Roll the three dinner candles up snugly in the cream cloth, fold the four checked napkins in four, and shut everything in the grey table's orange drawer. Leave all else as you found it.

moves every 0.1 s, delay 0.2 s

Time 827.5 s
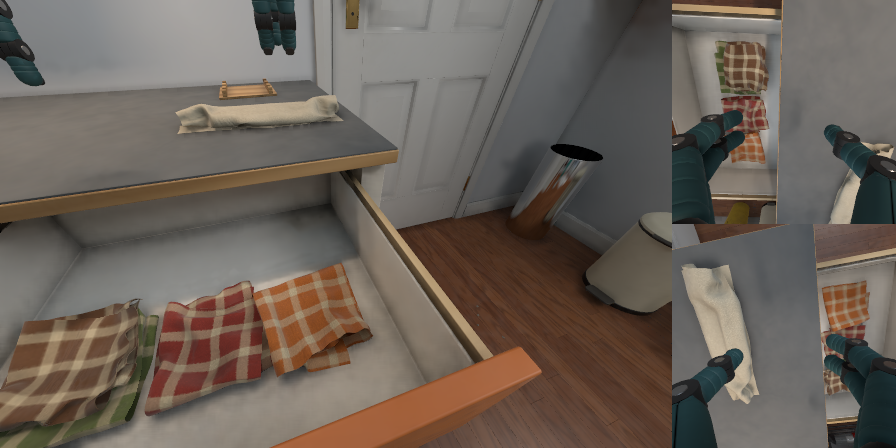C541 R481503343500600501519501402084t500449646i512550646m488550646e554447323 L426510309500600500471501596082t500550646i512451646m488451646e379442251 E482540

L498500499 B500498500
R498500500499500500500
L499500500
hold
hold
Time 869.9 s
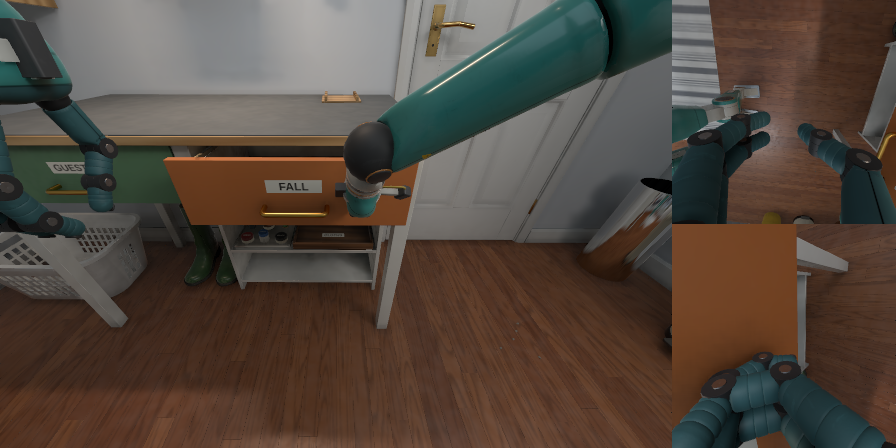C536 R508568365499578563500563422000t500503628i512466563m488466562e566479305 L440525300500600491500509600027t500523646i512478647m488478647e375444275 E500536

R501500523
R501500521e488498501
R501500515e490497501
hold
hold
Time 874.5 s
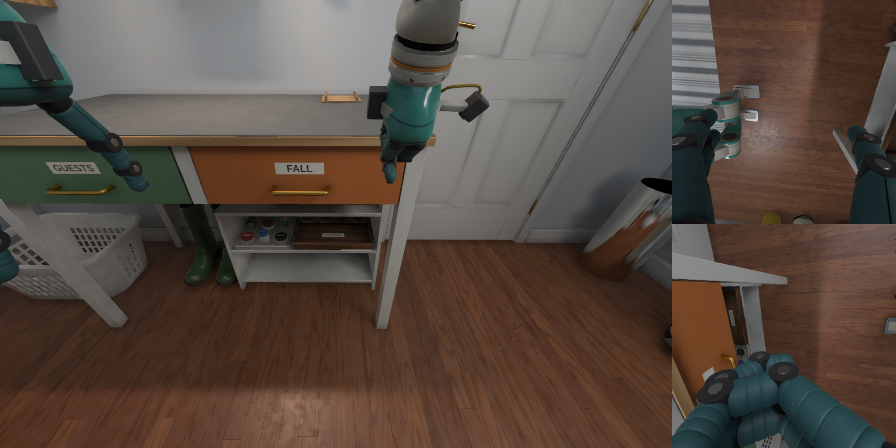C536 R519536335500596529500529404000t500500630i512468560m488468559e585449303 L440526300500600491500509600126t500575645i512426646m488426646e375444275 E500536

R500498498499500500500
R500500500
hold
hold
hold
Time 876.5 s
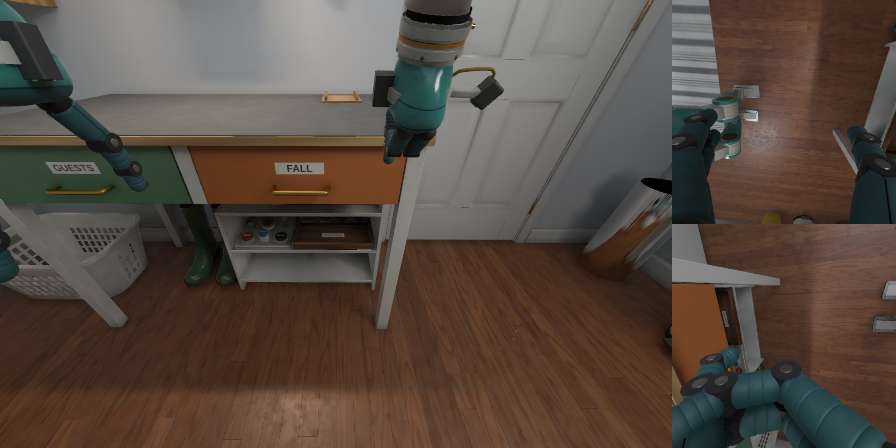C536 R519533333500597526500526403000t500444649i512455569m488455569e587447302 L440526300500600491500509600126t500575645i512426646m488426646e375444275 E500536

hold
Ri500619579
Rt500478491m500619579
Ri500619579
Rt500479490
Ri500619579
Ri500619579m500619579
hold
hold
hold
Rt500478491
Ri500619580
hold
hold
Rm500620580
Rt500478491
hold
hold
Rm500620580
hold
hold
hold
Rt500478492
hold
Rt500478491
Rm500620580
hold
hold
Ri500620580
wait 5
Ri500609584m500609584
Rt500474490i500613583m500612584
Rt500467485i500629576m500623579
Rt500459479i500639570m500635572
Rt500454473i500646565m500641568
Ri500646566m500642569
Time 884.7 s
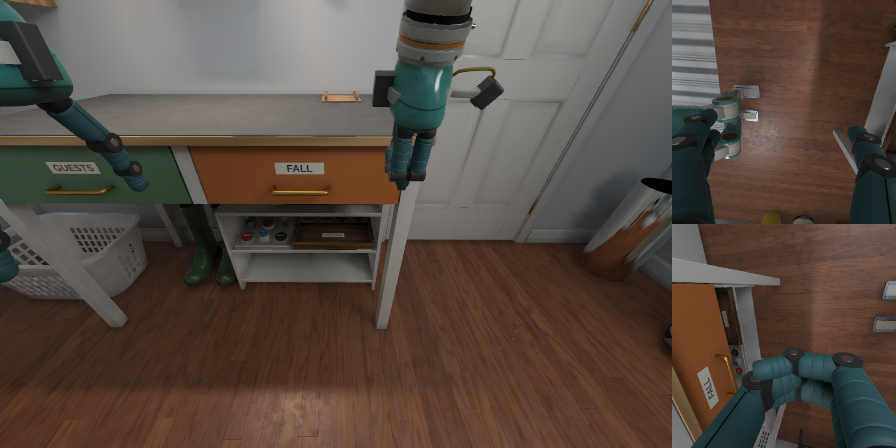C536 R519533333500597526500526403000t500534619i512488605m488490605e587447302 L440526300500600491500509600126t500575645i512426646m488426646e375444275 E500536

Rt500413528i500559544m500558544
Rt500399523i500583543m500582541
Rt500408513i500580532
Rt500436500i500562502m500556505
Rt500474494i500523493m500522494
Ri500512494
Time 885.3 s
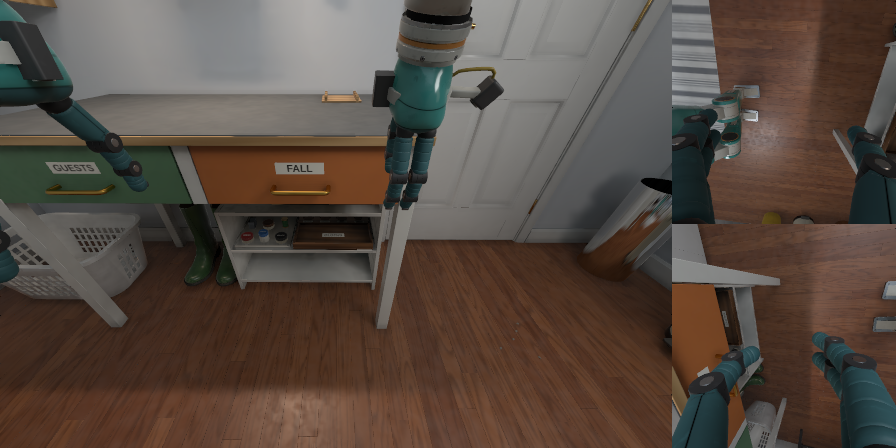C536 R519533333500597526500526403088t500449649i512554654m488554653e587447302 L440526300500600491500509600126t500575645i512426646m488426646e375444275 E500536

Ri500509496
Rt500499500
Ri500504498m500500499
Rt500501501
Rt500501501
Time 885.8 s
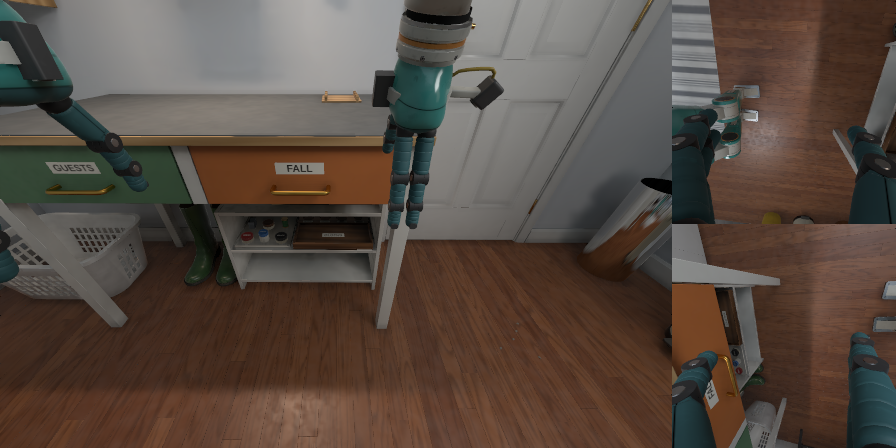C536 R519533333500597526500526403126t500423643i512576647m488576648e587447302 L440526300500600491500509600126t500575645i512426646m488426646e375444275 E500536

Ri500499499m500500499
Ri500498500
Ri500497500
Rt500501501
hold
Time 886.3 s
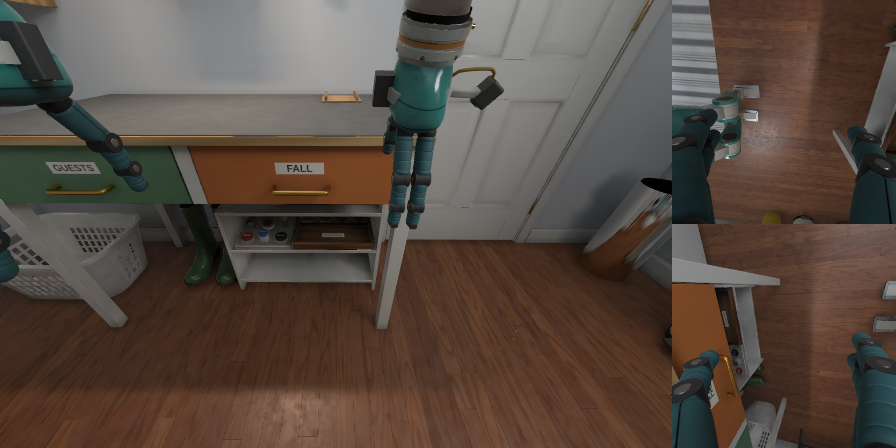C536 R519533333500597526500526403126t500424644i512576647m488574647e587447302 L440526300500600491500509600126t500575645i512426646m488426646e375444275 E500536

hold
hold
hold
hold
hold
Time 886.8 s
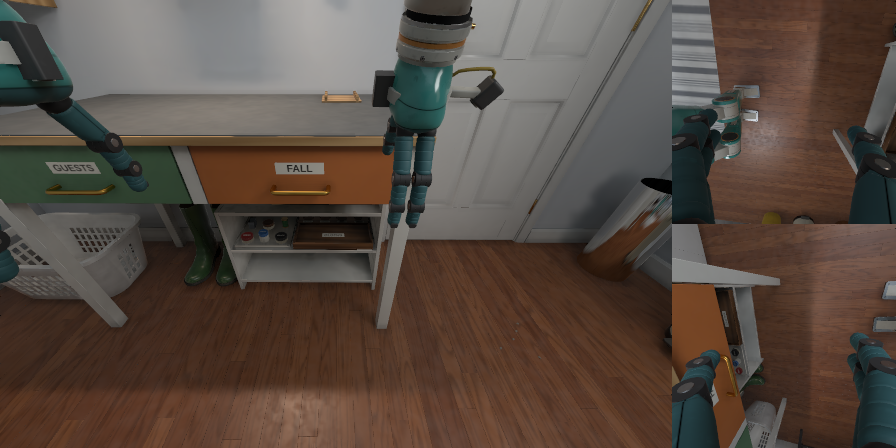C536 R519533333500597526500526403126t500425645i512574647m488574647e587447302 L440526300500600491500509600126t500575645i512426646m488426646e375444275 E500536

done
